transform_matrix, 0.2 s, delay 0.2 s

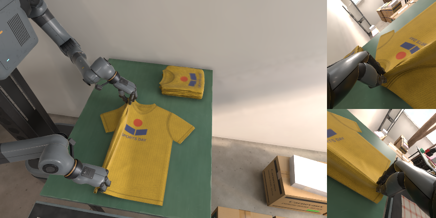R 541 -386 59, 1 0 -100, 100 0 1, 0, tips 17 35 124, 24 50 125, 6 53 125, -13 48 121. L 546 26 58, 0 -1 -100, -100 -1 0, 0, tips 17 -35 124, 24 -52 125, 6 -52 125, -13 -48 121. Base. Camera 799 -641 858, -7 62 -78, 99 14 2
right matrix: 0.004 1.000 0.009 0.541 1.000 -0.004 -0.003 -0.386 -0.003 0.009 -1.000 0.059; gripper: 0.000; thumb: 0.017 0.035 0.124; index: 0.024 0.050 0.125; middle: 0.006 0.053 0.125; ring: -0.013 0.048 0.121
left matrix: 0.014 -1.000 0.001 0.546 -1.000 -0.014 -0.012 0.026 0.012 -0.001 -1.000 0.058; gripper: 0.000; thumb: 0.017 -0.035 0.124; index: 0.024 -0.052 0.125; middle: 0.006 -0.052 0.125; ring: -0.013 -0.048 0.121
base: 0.000 0.000 0.000

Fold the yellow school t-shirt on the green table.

right matrix: 0.004 1.000 0.007 0.551 1.000 -0.004 -0.004 -0.386 -0.004 0.007 -1.000 0.080; thumb: 0.023 0.079 0.100; index: 0.022 0.024 0.111; middle: 0.006 0.038 0.117; ring: -0.012 0.048 0.121
left matrix: 0.013 -1.000 0.001 0.556 -1.000 -0.013 -0.012 0.025 0.012 -0.001 -1.000 0.080; thumb: 0.023 -0.079 0.099; index: 0.022 -0.024 0.111; middle: 0.006 -0.039 0.117; ring: -0.012 -0.049 0.121
